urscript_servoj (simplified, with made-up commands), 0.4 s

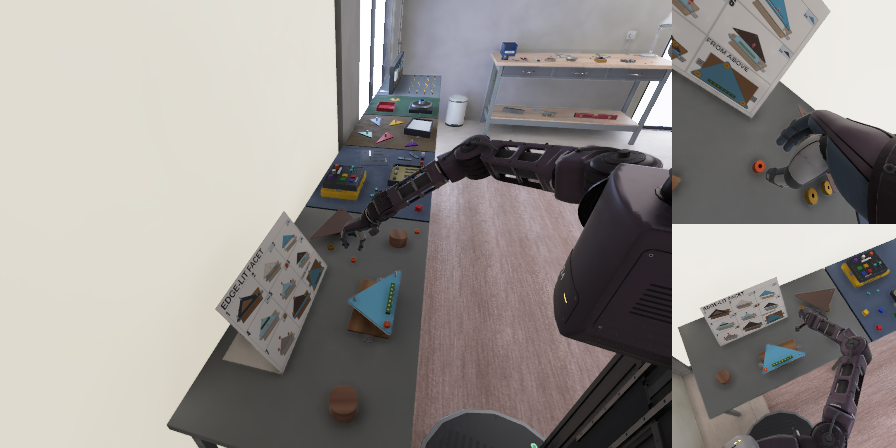R joints 75 43 -115 65 58 -22 54, 603 -269 810, 0 0 -100, 100 0 0, 31, tips 12 17 105, 20 61 105, 5 61 105, -8 34 55, -18 33 50. Torso joints 702. Base. Camera 276 492 1501, 37 -72 -59, -90 -43 -3
servoj([1.3011, 0.7529, -2.0036, 1.1416, 1.0116, -0.3886, 0.9377])
rq_move(156)
set_thumb([0.012, 0.017, 0.105])
set_index([0.020, 0.061, 0.105])
set_middle([0.005, 0.061, 0.105])
set_ring([-0.008, 0.034, 0.055])
set_little([-0.018, 0.033, 0.050])
set_torso([0.702])
set_base([0.000, 0.000, 0.0000])

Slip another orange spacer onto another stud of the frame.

servoj([1.2763, 0.7376, -1.9966, 1.1129, 0.9952, -0.3735, 0.9473])
set_thumb([0.012, 0.018, 0.105])
set_middle([0.005, 0.062, 0.106])
set_little([-0.017, 0.033, 0.049])
set_base([0.000, 0.000, -0.0001])
